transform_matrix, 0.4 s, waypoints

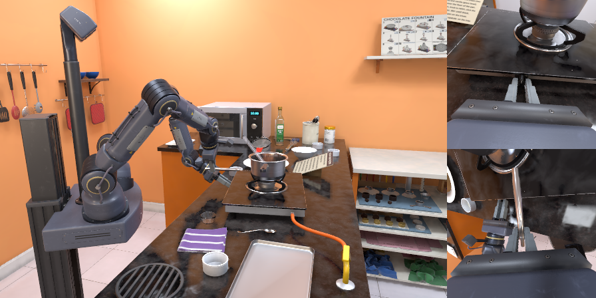R 484 31 1018, 16 40 -90, -34 -84 -43, 12. L 578 136 898, 77 -32 -54, -38 -92 0, 16. Base. Camera 256 -1300 1430, 20 95 -24, 98 -21 -1
right matrix: 0.925 -0.345 0.159 0.484 -0.379 -0.836 0.397 0.031 -0.004 -0.428 -0.904 1.018; gripper: 0.012
left matrix: 0.503 -0.383 0.775 0.578 -0.209 -0.924 -0.321 0.136 0.839 -0.001 -0.545 0.898; gripper: 0.016
base: 0.000 0.000 0.000

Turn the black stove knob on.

right matrix: 0.925 -0.344 0.159 0.484 -0.379 -0.836 0.396 0.031 -0.003 -0.427 -0.904 1.018; gripper: 0.000
left matrix: 0.503 -0.383 0.775 0.579 -0.209 -0.924 -0.321 0.136 0.839 -0.001 -0.545 0.899; gripper: 0.012
